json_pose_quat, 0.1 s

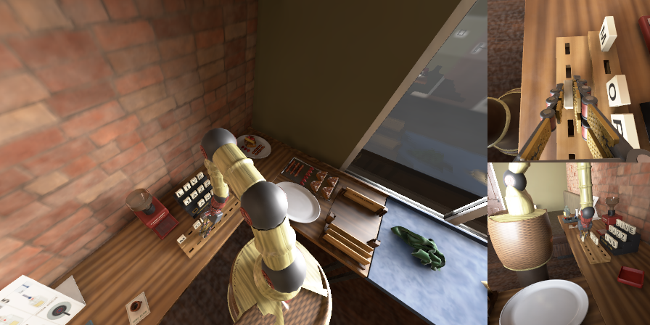R 419 141 62, -12 58 -81, 98 21 0, 13. Base. Camera 41 145 1045, 52 -39 -76, -60 -80 0
{"arm": {"position": [0.419, 0.141, 0.062], "rotation": [0.241, -0.598, -0.739, -0.197], "gripper": 0.013}, "base": [0.000, 0.000, 0.000]}

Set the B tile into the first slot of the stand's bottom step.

{"arm": {"position": [0.419, 0.141, 0.074], "rotation": [0.241, -0.598, -0.739, -0.198], "gripper": 0.000}}
